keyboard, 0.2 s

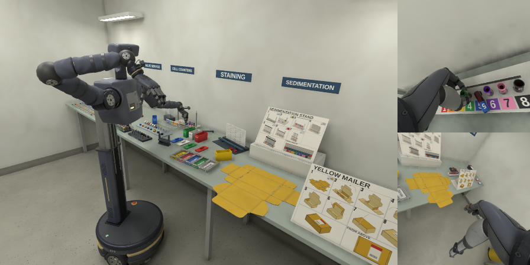R -210 244 1004, 0 100 0, 97 0 -26, 96, tips 15 -12 123, 21 106 124, 4 106 125, -13 107 122, -28 104 102. L -119 726 2222, 5 100 -1, -41 1 -91, 5, tips 16 -32 125, 16 -59 125, 7 -45 63, -10 -43 56, -22 -42 51. Base. Camera 777, 1 36 93, 100 -2 0

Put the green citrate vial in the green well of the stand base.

L> z3 thumb 0 4 1 index 0 -4 1
